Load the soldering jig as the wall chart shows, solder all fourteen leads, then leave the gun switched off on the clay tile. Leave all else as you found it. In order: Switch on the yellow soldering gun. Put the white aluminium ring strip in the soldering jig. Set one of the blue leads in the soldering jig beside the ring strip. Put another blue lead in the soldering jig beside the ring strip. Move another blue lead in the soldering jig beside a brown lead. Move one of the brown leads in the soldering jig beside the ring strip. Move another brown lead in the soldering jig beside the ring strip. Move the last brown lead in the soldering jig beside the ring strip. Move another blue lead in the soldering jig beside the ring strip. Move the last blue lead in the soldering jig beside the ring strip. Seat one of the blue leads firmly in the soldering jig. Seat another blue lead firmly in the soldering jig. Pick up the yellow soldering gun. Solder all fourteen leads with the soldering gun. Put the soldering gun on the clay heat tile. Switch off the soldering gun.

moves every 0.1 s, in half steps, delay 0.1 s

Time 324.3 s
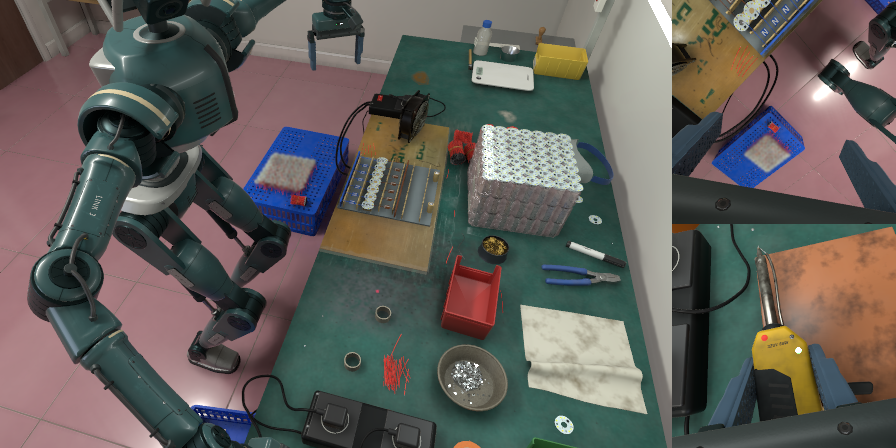C548 R488710290559580488481499402046e406633343 L501647528500600500405500467110e474617594

hold
hold
hold
hold
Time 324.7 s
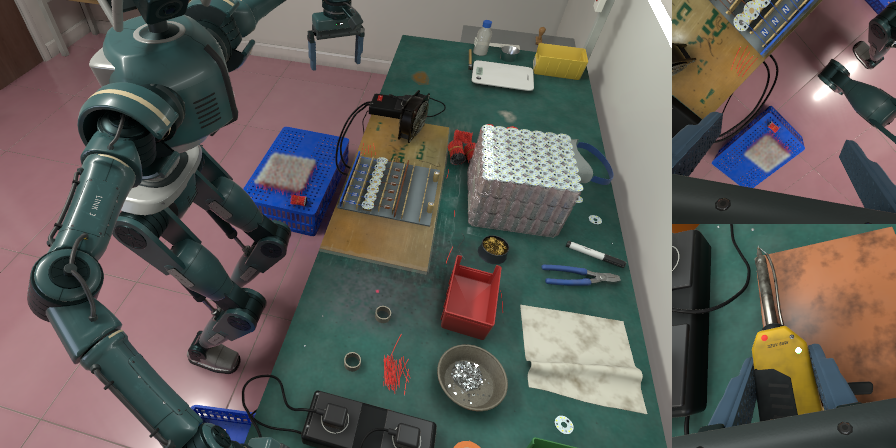C548 R488710290559580488481499402046e406633343 L501647528500600500405500467110e474617594

hold
hold
R498500499
R498504499
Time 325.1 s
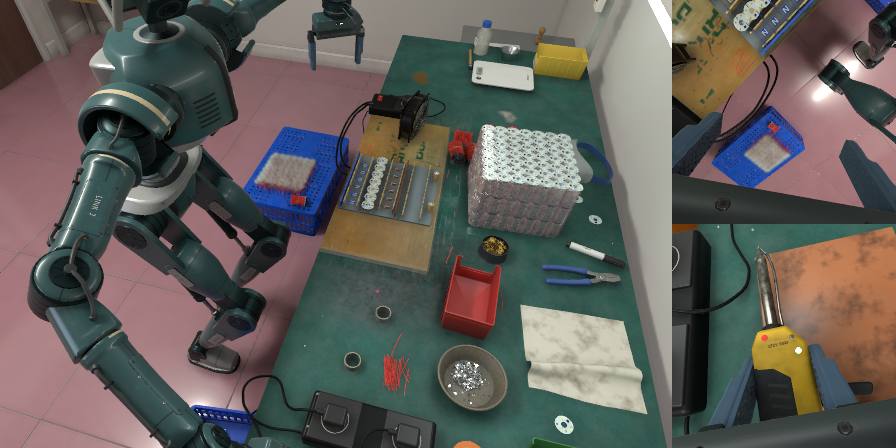C548 R488710290559580488481499402046e406633343 L501647528500600500405500467110e474617594

R500510500
R500512500
R500510500
R500508500
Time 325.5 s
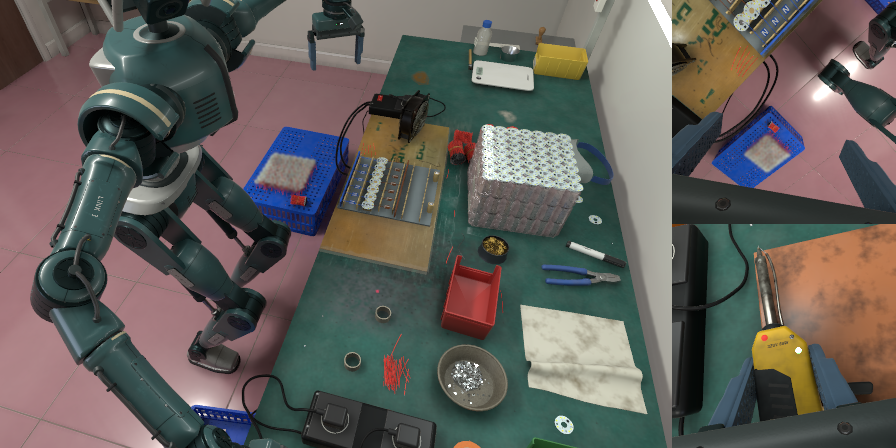C548 R488712290559580488481499402046e407634343 L501647528500600500405500467110e474617594

R500508500
R498508499
R498508499
R500508500
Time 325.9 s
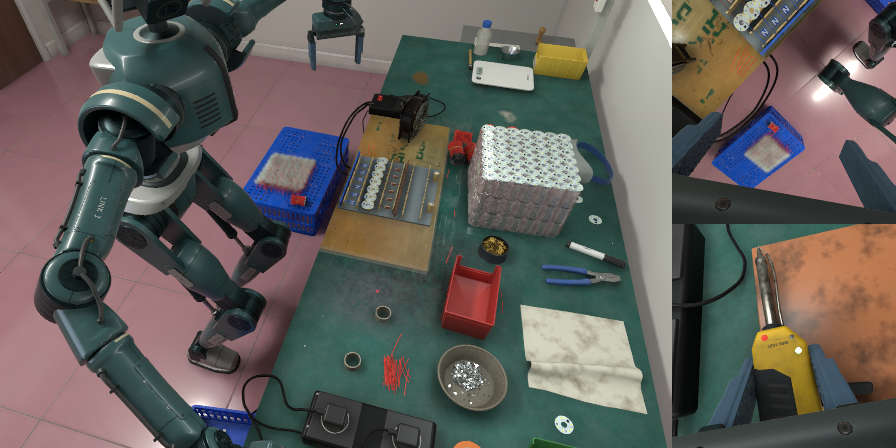C548 R488714290559580488481499402046e408635343 L501647529500600500405500467110e474617594

R500498500
hold
hold
hold
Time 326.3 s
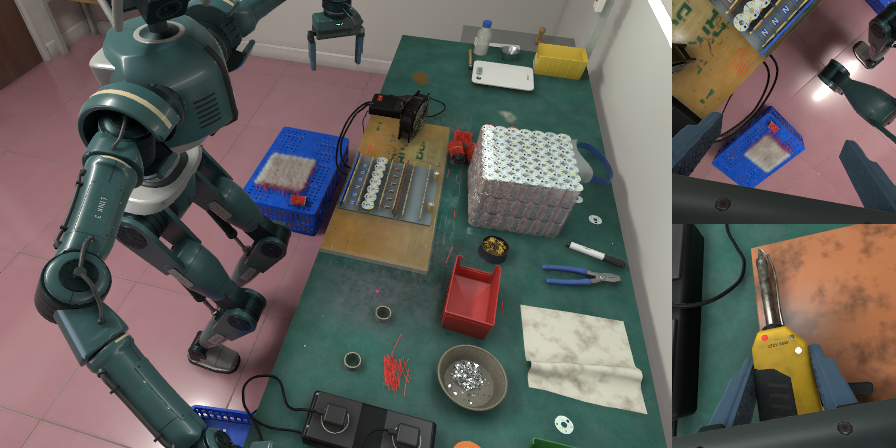C548 R488714290559580488481499402046e408635343 L501647528500600500405500467110e474617594

hold
hold
R500498500500500500516
R500500500
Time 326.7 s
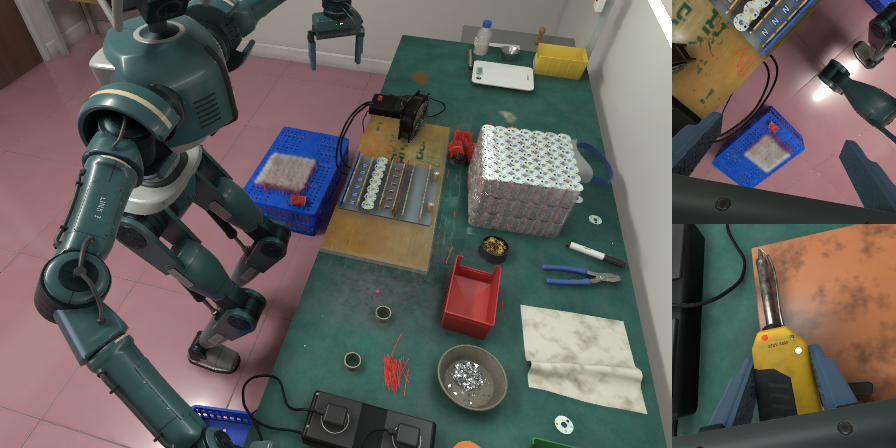C548 R488714290559580488481499402048e408635343 L501647528500600500405500467110e474617594

hold
hold
hold
R495494502
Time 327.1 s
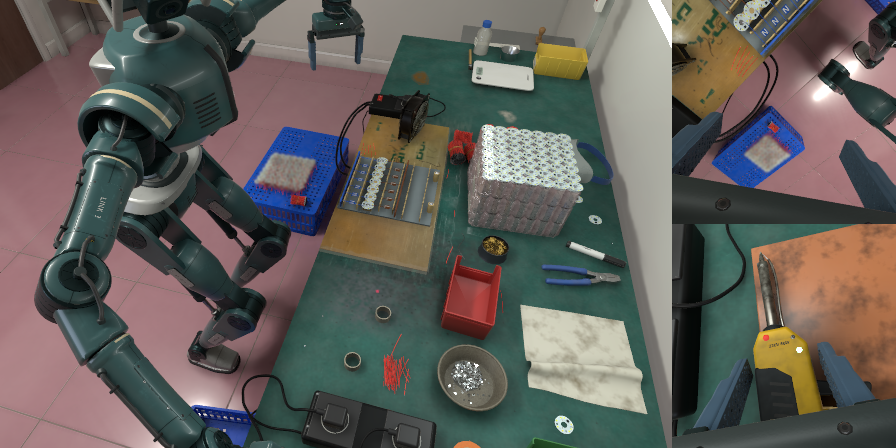C548 R488714290559580488481499402062e408635343 L501647529500600500405500467110e474617594

R490486503
R480474503
R470460505
R461454501501500507500
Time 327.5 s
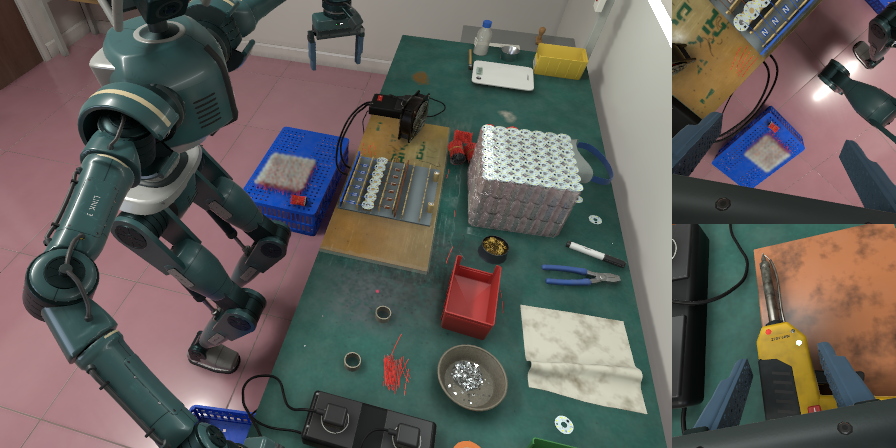C548 R486711291559580488481499402062e405633343 L501647529500600500405500467110e474617594

R455458495505498519460
R457470489507498525460
R464480488506500522460
R475488492504500517460
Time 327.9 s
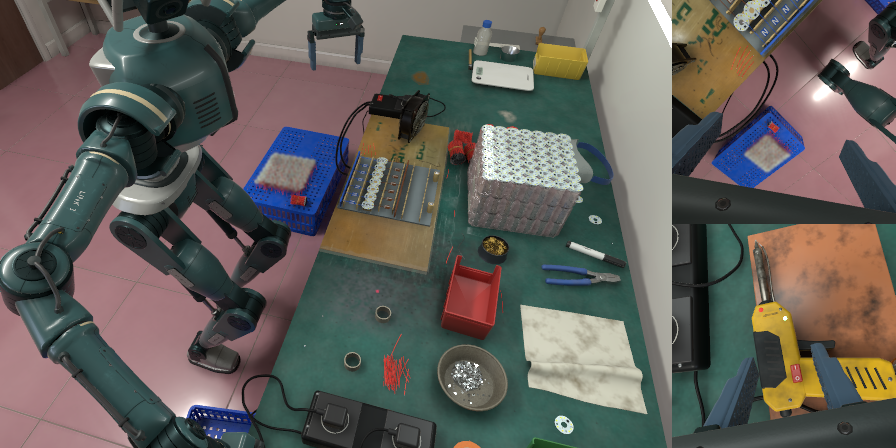C548 R476702290548587491482500402046e398630343 L501647529500600500405500467110e474617594

R487492495502500512460
R494496498
R498500499501500503500
hold
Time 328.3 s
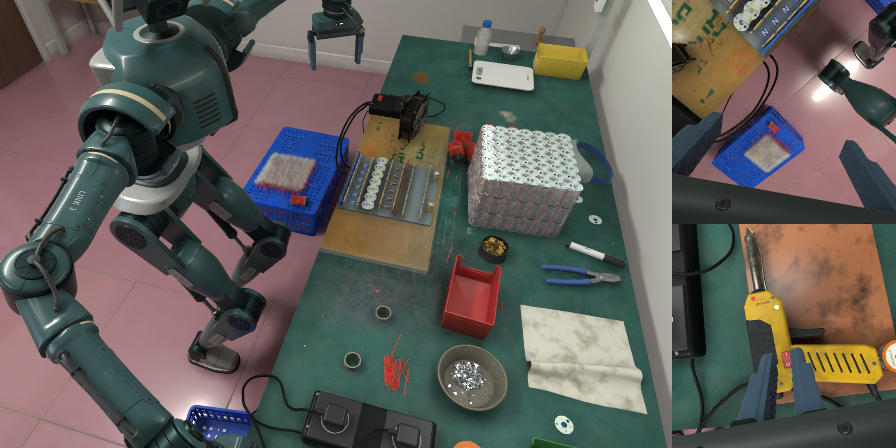C548 R473701289542590492482500402010e399630343 L501647529500600500405500467110e474617594

hold
hold
hold
R498512499
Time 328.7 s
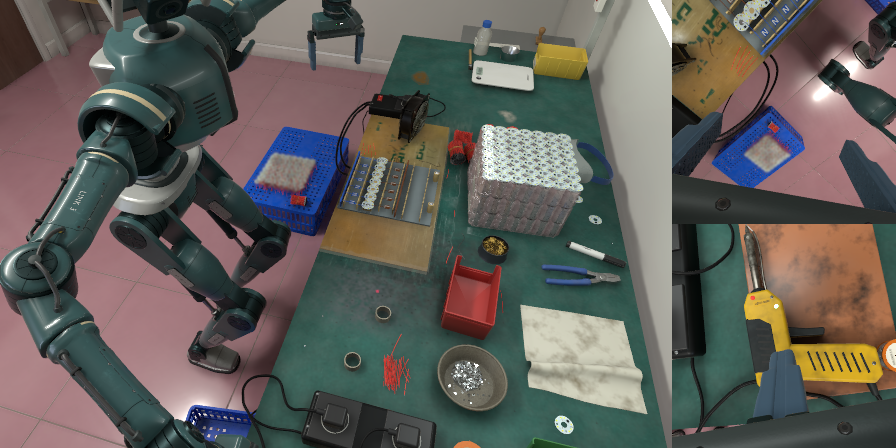C548 R473701289542591493482501402000e399630343 L501647529500600500405500467110e474617594

R498524499500502500500
R498526499
R500520500
R499516502
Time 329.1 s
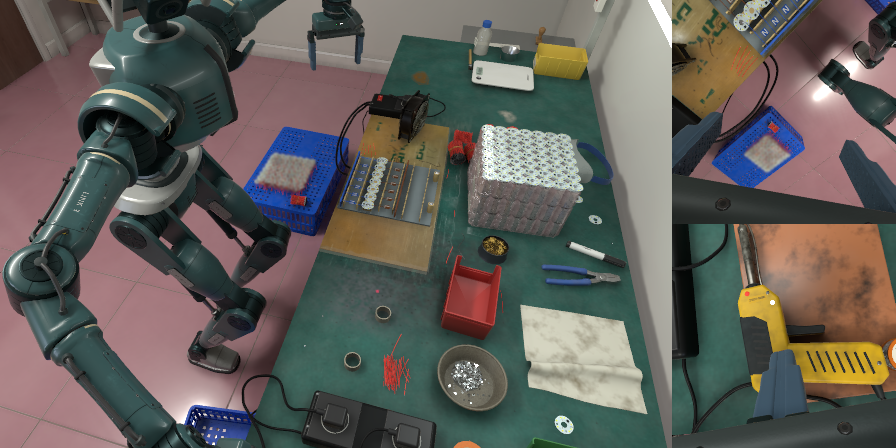C548 R473705289542591492481501402000e400631343 L501647529500600500405500467110e474617594

R500512500
R500508500
R502502501
R502490501
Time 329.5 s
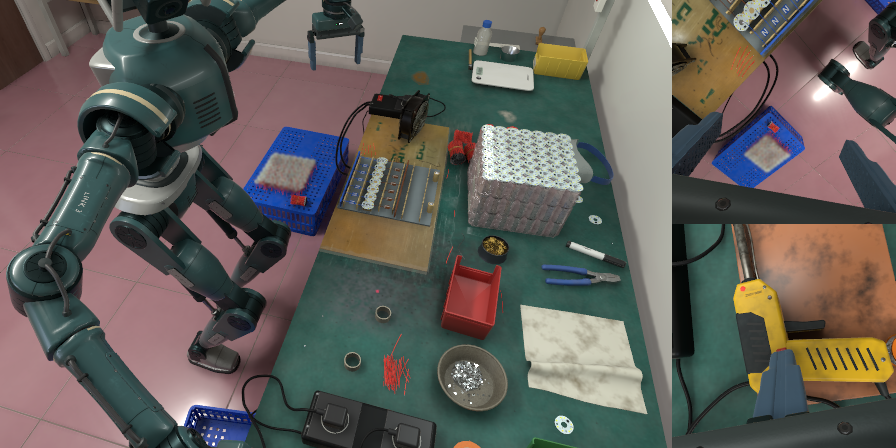C548 R473707289542591492481500402000e401631343 L501647529500600500405500467110e474617594

R500474500
R500448500
R499428504
R493414517
